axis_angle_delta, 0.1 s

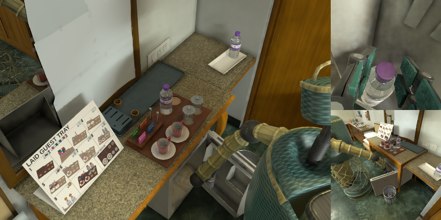R 659 0 282, 50 -63 -59, -78 -63 0, 41. Base. Camera -419 646 2178, 64 -21 -74, -30 -95 0

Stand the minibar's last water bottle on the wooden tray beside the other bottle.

position: 0.6 -0.8 -0.7; rotation: 0.57 0.05 0.82 0.2
base: 0.0 0.0 0.0
